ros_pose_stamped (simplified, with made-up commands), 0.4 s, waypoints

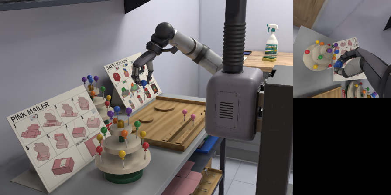R 381 -24 335, 0 -1 -100, 65 76 -1, 18, tips 13 24 104, 20 55 105, 6 54 105, -8 36 46. Base. Camera -163 1025 676, 43 -84 -32, -90 -44 -3
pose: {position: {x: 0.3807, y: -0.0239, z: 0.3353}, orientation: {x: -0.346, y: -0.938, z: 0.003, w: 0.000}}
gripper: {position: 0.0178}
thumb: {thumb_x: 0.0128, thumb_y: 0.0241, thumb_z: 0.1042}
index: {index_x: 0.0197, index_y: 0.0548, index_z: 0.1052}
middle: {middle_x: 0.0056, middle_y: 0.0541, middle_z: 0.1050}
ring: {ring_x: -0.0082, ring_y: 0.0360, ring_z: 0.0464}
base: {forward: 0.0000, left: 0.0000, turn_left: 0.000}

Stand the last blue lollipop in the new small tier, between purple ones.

pose: {position: {x: 0.3992, y: 0.0839, z: 0.3531}, orientation: {x: -0.285, y: -0.959, z: 0.002, w: -0.001}}
gripper: {position: 0.0034}
thumb: {thumb_x: 0.0153, thumb_y: 0.0433, thumb_z: 0.0973}
index: {index_x: 0.0188, index_y: 0.0432, index_z: 0.1015}
middle: {middle_x: 0.0051, middle_y: 0.0446, middle_z: 0.1012}
ring: {ring_x: -0.0082, ring_y: 0.0351, ring_z: 0.0472}
base: {forward: -0.0003, left: 0.0000, turn_left: 0.000}
